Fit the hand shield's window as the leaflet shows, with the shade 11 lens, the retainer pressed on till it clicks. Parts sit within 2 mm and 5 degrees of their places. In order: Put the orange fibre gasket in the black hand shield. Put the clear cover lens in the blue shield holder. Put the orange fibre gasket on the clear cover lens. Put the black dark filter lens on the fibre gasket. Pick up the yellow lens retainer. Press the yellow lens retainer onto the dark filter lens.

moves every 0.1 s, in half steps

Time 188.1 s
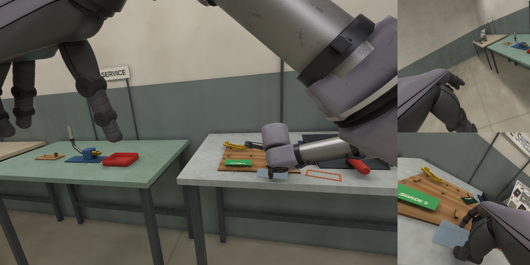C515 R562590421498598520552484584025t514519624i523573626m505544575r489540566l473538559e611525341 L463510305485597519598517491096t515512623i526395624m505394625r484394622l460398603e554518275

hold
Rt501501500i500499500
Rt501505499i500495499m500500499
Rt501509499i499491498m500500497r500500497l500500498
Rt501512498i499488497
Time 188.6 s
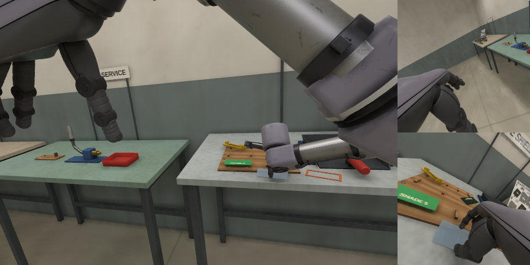C515 R562590421498598520552484584019t515522624i523570625m505544573r489540564l473538558e611525341 L463510305485597519598517491096t515512623i526395624m505394625r484394622l460398603e554518275

Rm500500497r500500497l500500497
Rm500500497r500500497
Rm500500497l500500498
Rm500500497r500500497l500500498
R502502499
R502490499m500500497r500501497l500501498
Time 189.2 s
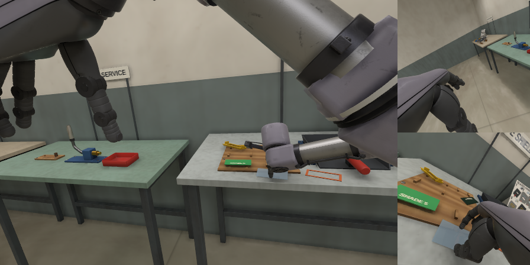C515 R562590421498598520552484584019t515523624i523570625m505544568r489540559l473538555e611525341 L463510305485597519598517491096t515512623i526395624m505394625r484394622l460398603e554518275

R504474499
R511450504504498507500m500500497r500501498l500501498
R525436508508498516500
R552436519512496521500m500501498r500501499l500501498
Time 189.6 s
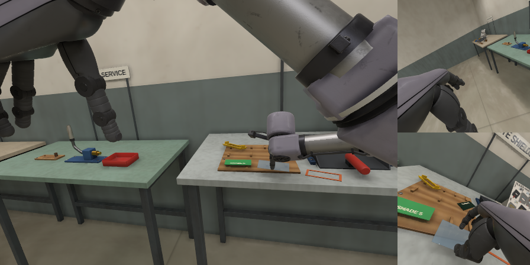C515 R564580422492597522552485584019t514522624i523570625m505544564r488542557l473539552e617528338 L463510305485597519598517491096t515512623i526395624m505394625r484394622l460398603e554518275

R572446531517496520500
R587456540520496515500
R590470540519496508500
R592478543516498500500
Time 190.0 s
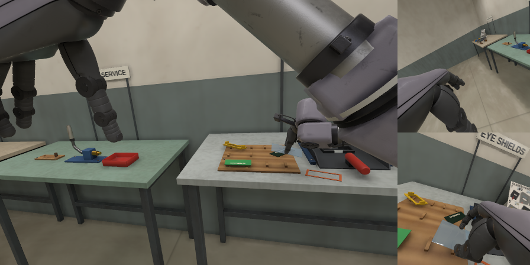C515 R581570430481592534551480583020t514522624i523570625m505545563r488542556l472540551e639530338 L463510305485597519598517491096t515512623i526395624m505394625r484394622l460398603e554518275

R594484545511498494500
R589490546508498491500
R591496544508498488500
R594500545507500486500
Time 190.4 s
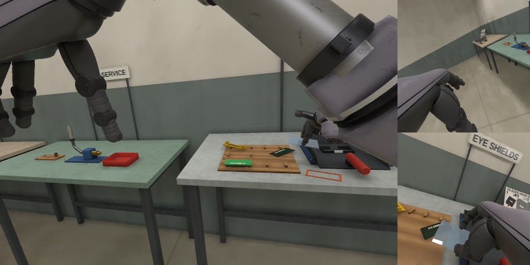C515 R601568440486590540549471582020t514522624i523570625m505545563r488542556l472540551e658527346 L463510305485597519598517491096t515512623i526395624m505394625r484394622l460398603e554518275

R594502545504500486500
R589506546501498489500
R591512547498498488500
R591516547490498488500
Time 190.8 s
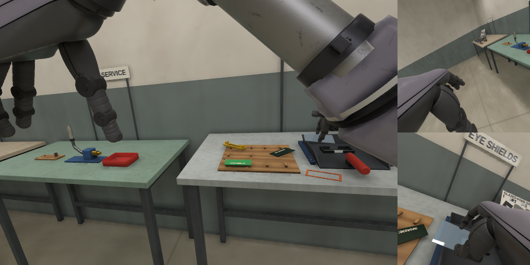C515 R622570449493591541545466583020t514522624i523570625m505545563r488542556l472540551e674518356 L463510305485597519598517491096t515512623i526395624m505394625r484394622l460398603e554518275

R587520545480498491500
R584526545472498494500
R576532541467496498500
R561538533468496503500
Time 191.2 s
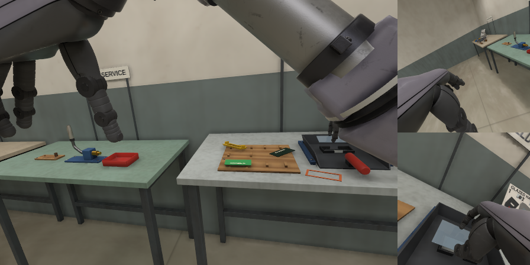C515 R640576458496597523541481589020t514522624i522570625m505545563r488542556l472540551e684507368 L463510305485597519598517491096t515512623i526395624m505394625r484394622l460398603e554518275

R544538526470498504500
R526532515477498503500
R509522508486498501500
R504514502493500501500
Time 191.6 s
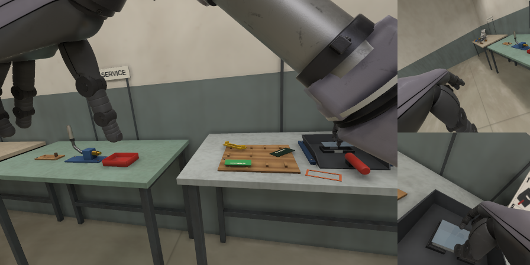C515 R647583462493600506540497592020t514522624i522570625m505545563r488542556l472540551e684504373 L463510305485597519598517491096t515512623i526395624m505394625r484394622l460398603e554518275

R502508499496500501500
R502504499497500500500
R501502502
hold
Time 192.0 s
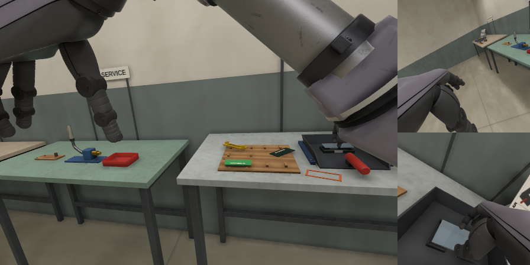C515 R647584462493600504540499592020t514522624i522570625m505545563r488542556l472540551e683504373 L463510305485597519598517491096t515512623i526395624m505394625r484394622l460398603e554518275

hold
hold
R498508501500502503500
R497516503
R498520501
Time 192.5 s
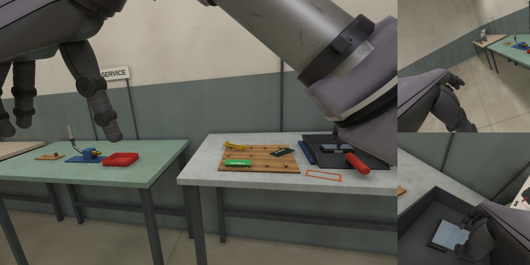C515 R647586462492600503541500591020t514522624i522570625m505545563r488542556l472540551e681506373 L463510305485597519598517491096t515512623i526395624m505394625r484394622l460398603e554518275

R498520501498500501500
R500520500
R500516500
R500510500
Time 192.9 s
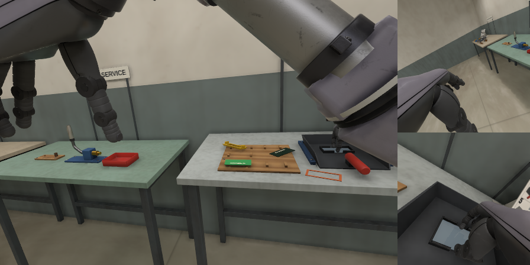C515 R646590462491600503541501591020t514522624i522570625m505545563r488542556l472540551e678508372 L463510305485597519598517491096t515512623i526395624m505394625r484394622l460398603e554518275

hold
hold
R500502500i499490498m500500499r500501499l500501500
Rt501507499i499493499m500500502r500500502l500500502
Rt501501500i500500499m500499507r500498506l500499504
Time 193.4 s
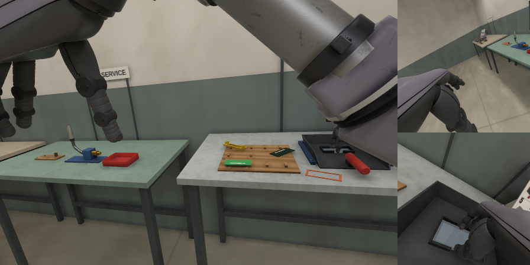C515 R647590462491600503541501591020t514522624i522569625m505545564r488542557l472540552e678509372 L463510305485597519598517491096t515512623i526395624m505394625r484394622l460398603e554518275

Rt501497500i500504500m500500508r500499507l501497506
Rt501497500i500505500m500500506r500499506l501498506
Rt501496500i501505501m500500505r500499505
hold
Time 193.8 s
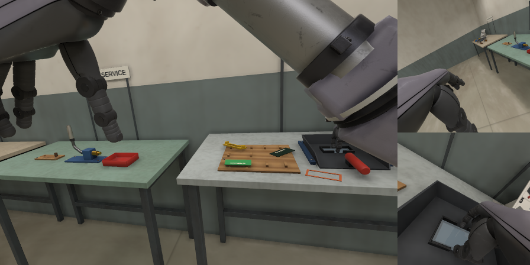C515 R647590462491600503541501591024t515520624i523574626m505544573r489540565l473537559e678509372 L463510305485597519598517491096t515512623i526395624m505394625r484394622l460398603e554518275

Rt500497500i500501500
Rt500497501
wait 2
R500482500i500499500
R499462496503502500500
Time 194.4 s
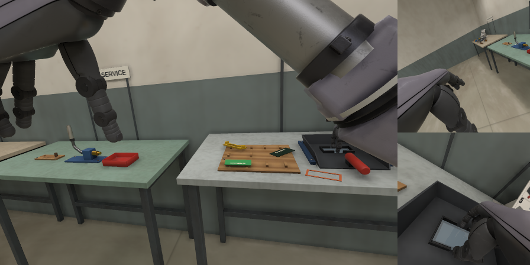C515 R646589462491600503541501591027t515517625i523574625m505544574r489540566l473537559e679508372 L463510305485597519598517491096t515512623i526395624m505394625r484394622l460398603e554518275

R494456487516504497500t500501500
R486460473527504496500
R475470454530506496500
R467476441533508496500
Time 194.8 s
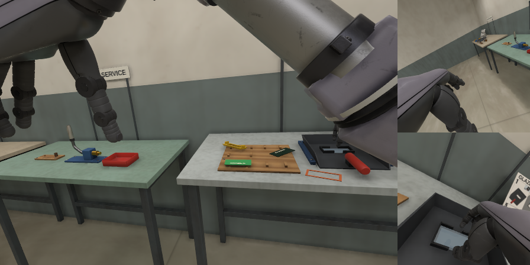C515 R644580457494598519544485589026t515518625i523574625m505544574r489540566l473537559e685506367 L463510305485597519598517491096t515512623i526395624m505394625r484394622l460398603e554518275

R458482431533510499500
R452486420528512500500
R449490413521512503500
R446494412512512508500
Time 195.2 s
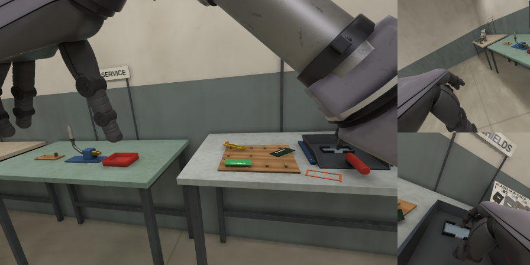C515 R634576441497592539551468580026t515518625i523574625m505544574r489540566l473537559e682516351 L463510305485597519598517491096t515512623i526395624m505394625r484394622l460398603e554518275

R447496414502512512500
R447500414495512512500
R448504415490510516500
R448506415488510517500
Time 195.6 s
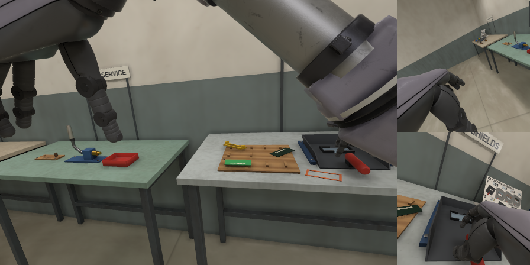C515 R623576423492592537560475576026t515518625i523574625m505544574r489540566l473537559e674523335 L463510305485597519598517491096t515512623i526395624m505394625r484394622l460398603e554518275

R453510417490508516500
R452516423493506514500
R464520441498504510500
R479520465501504507500
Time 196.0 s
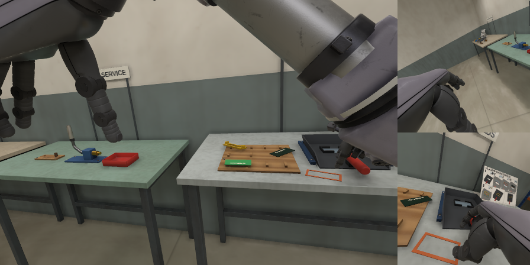C515 R613579407484593534566485573026t515518625i523574625m505544574r489540566l473537559e665526319 L463510305485597519598517491096t515512623i526395624m505394625r484394622l460398603e554518275

R490514482
R495508491
R498504494
hold
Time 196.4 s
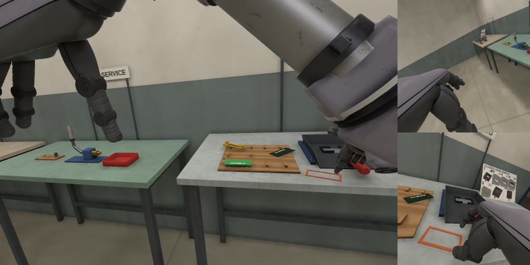C515 R611581404483592534567485572026t515518625i523574625m505544574r489540566l473537559e663526316 L463510305485597519598517491096t515512623i526395624m505394625r484394622l460398603e554518275

R500502500
hold
hold
hold
R497502505496500498500
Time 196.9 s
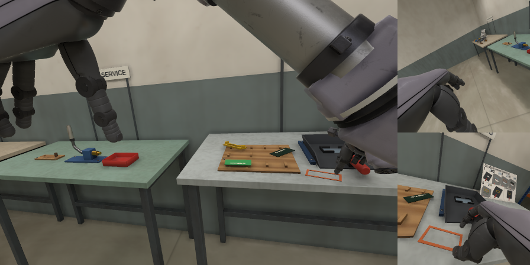C515 R611581404483593534567485573026t515518625i523574625m505544574r489540566l473537559e663526317 L463510305485597519598517491096t515512623i526395624m505394625r484394622l460398603e554518275

R492506512490500498500
R488510520485500494500
R485514526478500492500
R480516529474500490500
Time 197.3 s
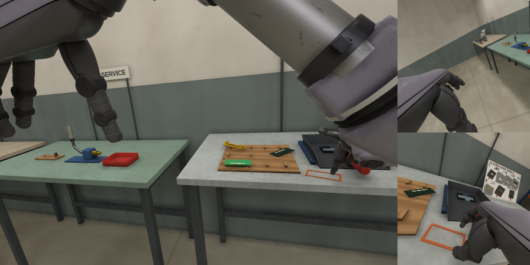C515 R609584407487596524567491574026t515518625i523574625m505544574r489540566l473537559e659528323 L463510305485597519598517491096t515512623i526395624m505394625r484394622l460398603e554518275

R477520532474500490500
R480524529477500491500
R485526523481500492500
R492524512
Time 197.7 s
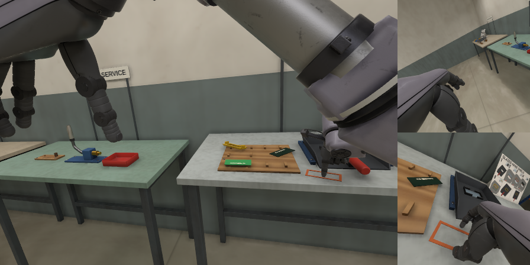C515 R605589413493600507567500575026t515518625i523574625m505544574r489540566l473537559e651530334 L463510305485597519598517491096t515512623i526395624m505394625r484394622l460398603e554518275

R495516504
R499510498
R500504500
Rt500501499
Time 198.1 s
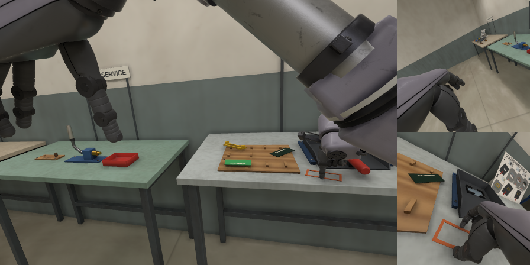C515 R604591413493600506566500575026t514518625i523574625m505544574r489540566l473537559e649530335 L463510305485597519598517491096t515512623i526395624m505394625r484394622l460398603e554518275

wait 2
Rt501501500
Rt501502500i500499500
Rt501505500i500496500
hold
Ri500496500
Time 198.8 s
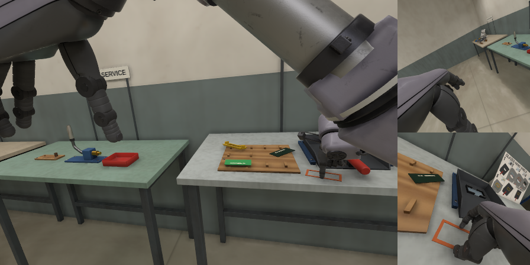C515 R604591413493600506566500575021t515521624i523571626m505544574r489540566l473537559e649530335 L463510305485597519598517491096t515512623i526395624m505394625r484394622l460398603e554518275

Rt500502500i500498500
Rt500506499i499494499m500500498r500500498l500500499
Rt500511498i499490497m500500497r500500497l500500497
Rt501511498i499489497m500500497r500500497
Rm500500497r500500497l500500498
Rm500500497r500500497l500500498
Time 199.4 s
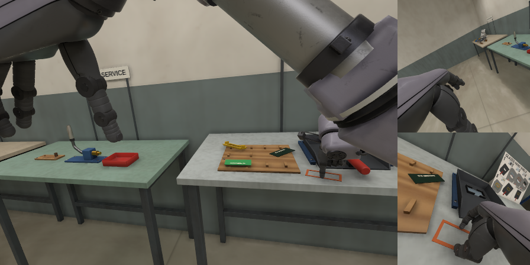C515 R604591413493600506567500575019t515523624i523570625m505544571r489540563l473537556e649530335 L463510305485597519598517491096t515512623i526395624m505394625r484394622l460398603e554518275

Rm500500497r500500497l500500498
Rm500500497r500500497l500500498
hold
R502500499m500500497r500501497l500501498
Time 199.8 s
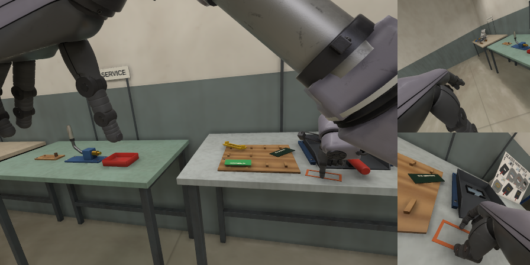C515 R604591413493600506567500575019t515523624i523570625m505544567r489540559l473537554e649530335 L463510305485597519598517491096t515512623i526395624m505394625r484394622l460398603e554518275

R500488497
R502468499m500500497
R508442506513498503500m500501498r500501499l500501499
R518428516524496504500
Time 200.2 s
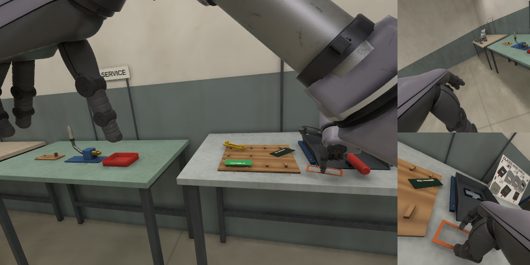C515 R605584414492599509566498575020t515522624i523570625m505544564r488541557l473538552e652530335 L463510305485597519598517491096t515512623i526395624m505394625r484394622l460398603e554518275

R537428532532494505500
R552438553535492502500
R563454570533488496500r500501499l500501499
R569466578531488490500
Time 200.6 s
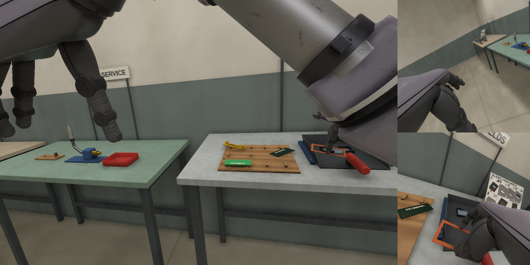C515 R615571425491594531561480577020t515522624i523570625m505545563r488542556l472539551e667525338 L463510305485597519598517491096t515512623i526395624m505394625r484394622l460398603e554518275

R572480581521488488500
R570494582510488487500
R571504586497486487500
R571512586488486489500
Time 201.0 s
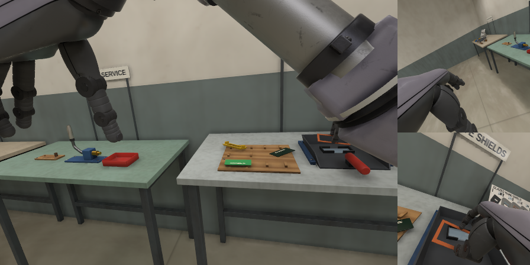C515 R631569443496592538551469580020t515522624i523570625m505545563r488543555l472540551e682515354 L463510305485597519598517491096t515512623i526395624m505394625r484394622l460398603e554518275

R570524585475486492500
R562536576468488495500
R548542559467492501500
R536546543467494504500
